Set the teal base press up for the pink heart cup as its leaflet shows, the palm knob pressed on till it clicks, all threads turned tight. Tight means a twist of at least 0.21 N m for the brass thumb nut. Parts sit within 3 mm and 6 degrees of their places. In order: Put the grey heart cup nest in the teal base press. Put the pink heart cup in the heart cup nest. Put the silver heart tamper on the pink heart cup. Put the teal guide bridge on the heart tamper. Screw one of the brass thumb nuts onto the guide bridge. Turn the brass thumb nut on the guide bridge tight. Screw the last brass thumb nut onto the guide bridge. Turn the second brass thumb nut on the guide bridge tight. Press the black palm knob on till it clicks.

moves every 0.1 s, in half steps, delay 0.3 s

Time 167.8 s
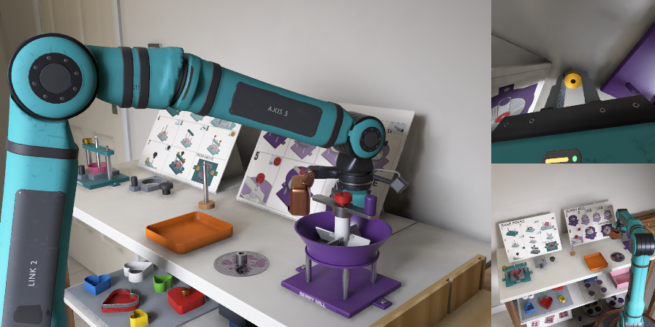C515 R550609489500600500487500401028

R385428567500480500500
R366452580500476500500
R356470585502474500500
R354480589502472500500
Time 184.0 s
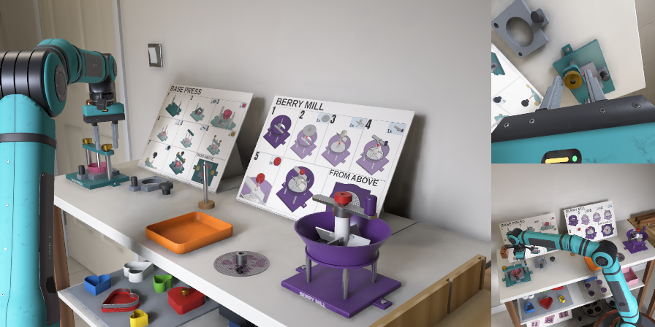C515 R393585617500600500416500446039

R500498498500358500500
R500498498498360500500
R500498498498394500500
R500496498498438500500
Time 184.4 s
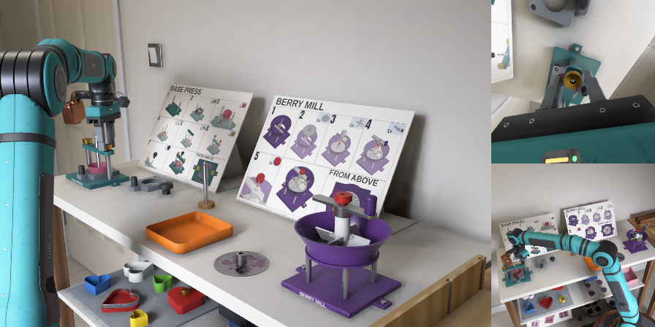C515 R393585617501600500482500402039

R500496498500474500500
hold
hold
hold
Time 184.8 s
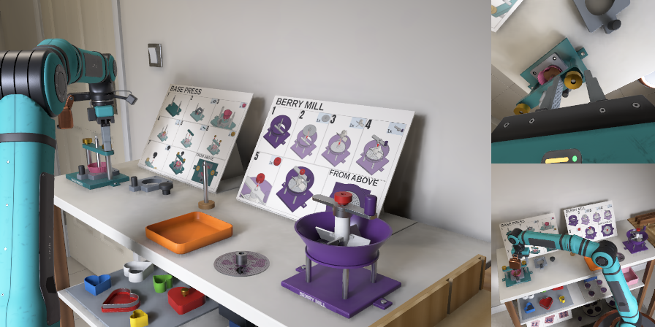C515 R393585617500600500537500407039

R500496496500500500461
hold
hold
hold
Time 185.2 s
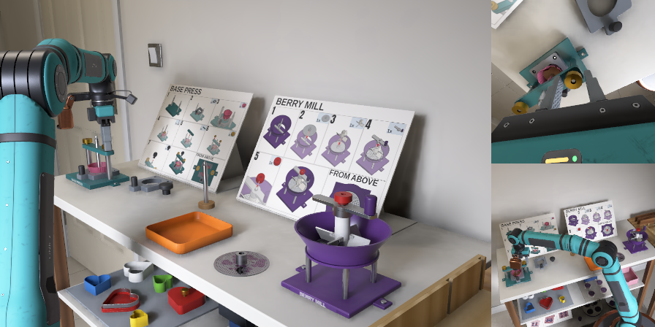C515 R393585617500600500538500408037

R500496498500518500500
R500496498500558500500
R500496498500600502500
R500496498500628502500
R500496498502638500500
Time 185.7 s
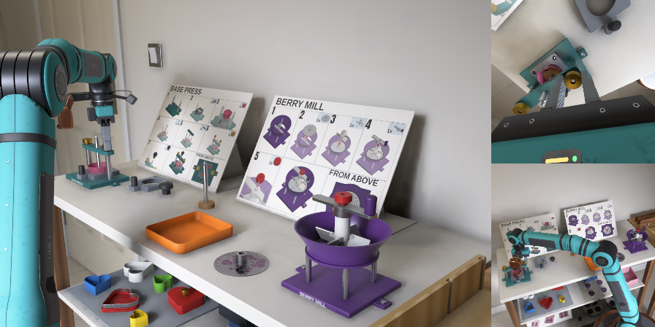C515 R393585617501600500534500406029

R500496498502642500500
R500496498502642500500
R500496498502642500500
R500496498502642500500
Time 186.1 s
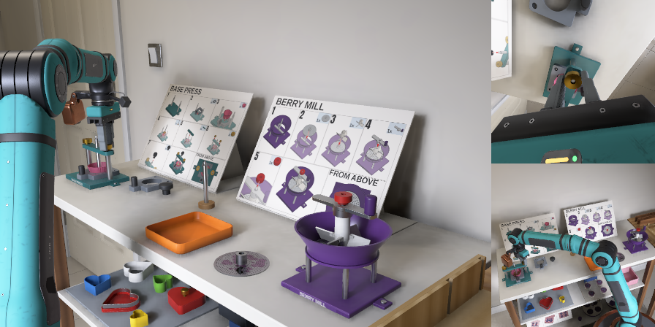C515 R393585617500600500465500406029

R500496498502644500500
R500496498502644500500
R500496498502644498500
R500496498500642498500
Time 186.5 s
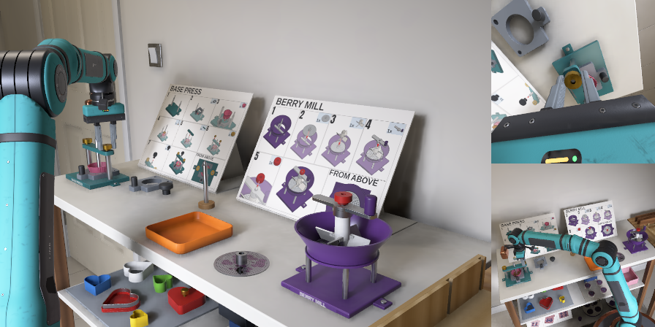C515 R393585617500600500408500461029

R500496498500642498500
R500496498500642498500
R500496498500644498500
R500496498500644498500
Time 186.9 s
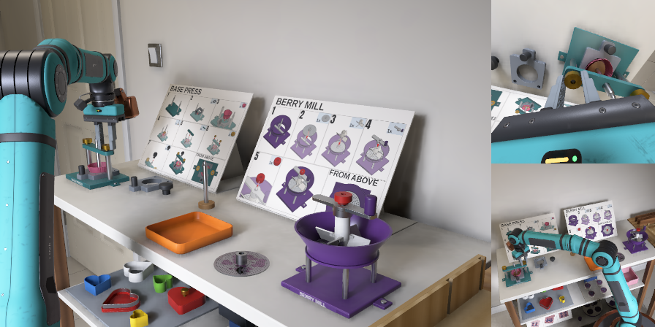C515 R393585617500600500408500540029

R500496498500644498500
R500496498500642498500
R500496498500642500500
R500496498500642500500
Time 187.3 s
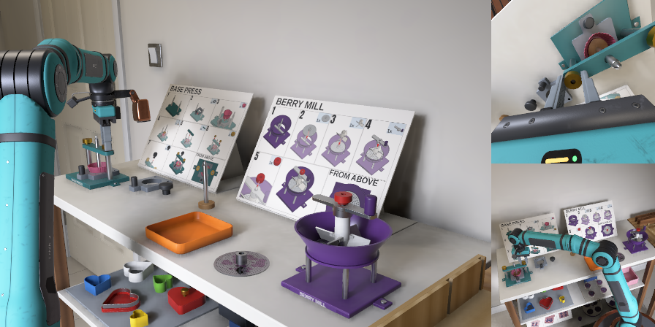C515 R393585617500600500467500594029

R500496498500644500500
R500496498500644500500
R500496498500630500500
R500496498500588500500
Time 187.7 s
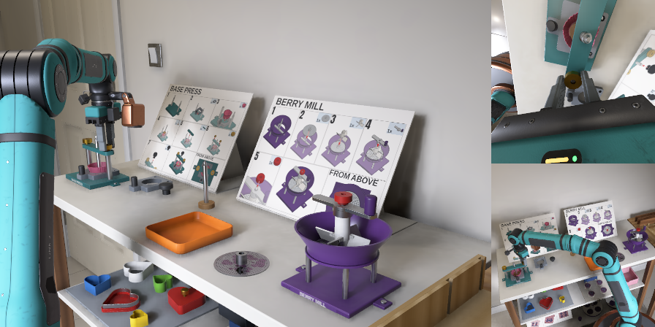C515 R393585617500600500545500589029

R500496498500534500511
R500496498500464500500
R500498496500408500500
R500498496500374500500
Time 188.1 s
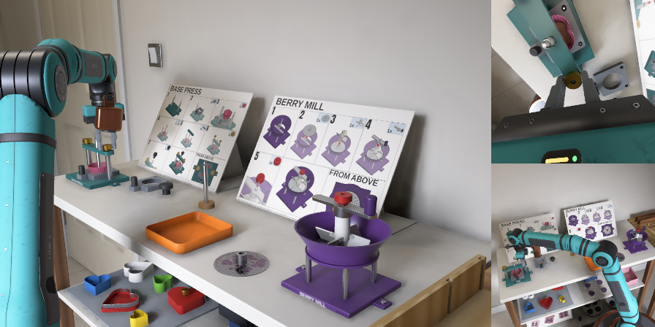C515 R393585617500600500590500543033

R500498496500362500500
R500496498500358500500
R500496498500356500500
R500496498500356500500
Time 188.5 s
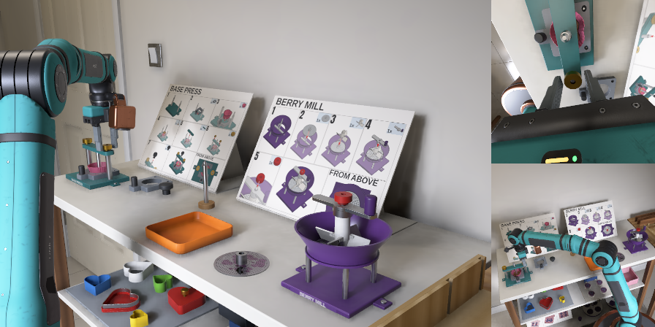C515 R393585617500600500560500580040

R500498496500356500500
R500498496500358500500
R500498496502358500500
R500496498502358500500
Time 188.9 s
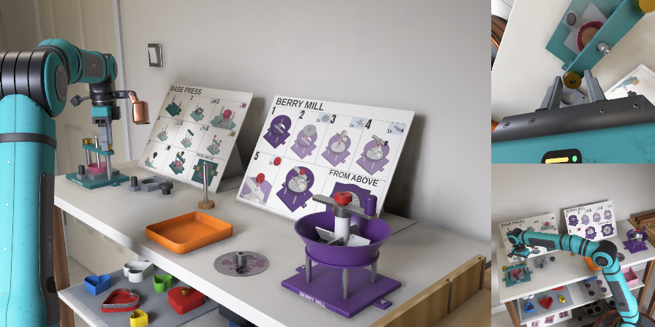C515 R393585617500600500483500599040

R500496498502356500500
R500496498500356500500
R500496496500356500500
R500496496500358502500
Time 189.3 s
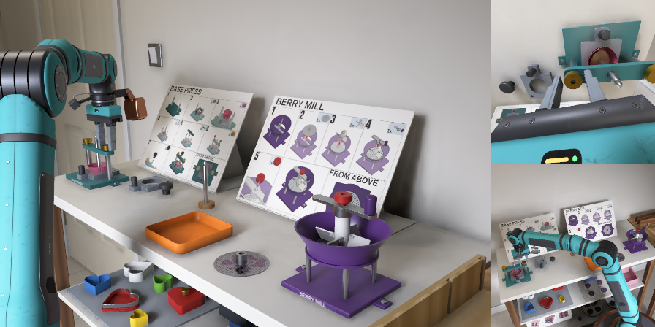C515 R393586617500600500417500556040

R500496496500358502500
R500496498500358502500
R498498498500356500500
R498498498500356500500
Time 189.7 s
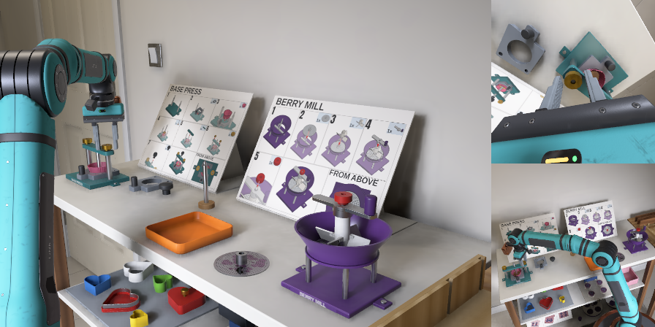C515 R393585617500600500403500477040

R500498498500356500500
R500496498500358500500
R500496498500358500500
R500496496500368500500
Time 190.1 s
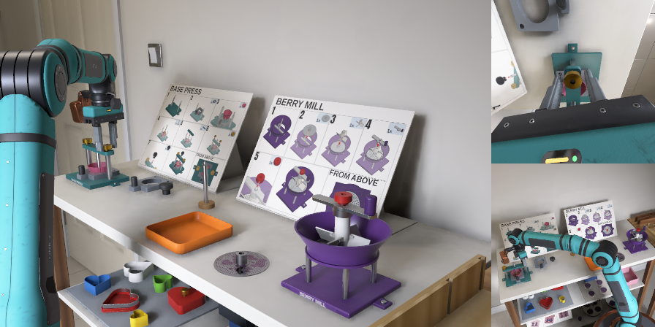C515 R393586617500600500450500413040

R500496496500406500500
hold
hold
hold
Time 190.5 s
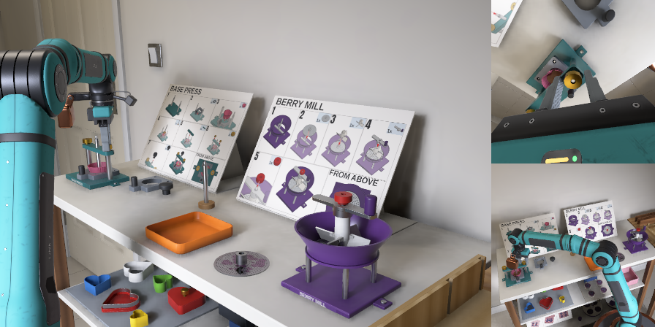C515 R393585617500600500526500403040

hold
R500498498500500500461
hold
hold
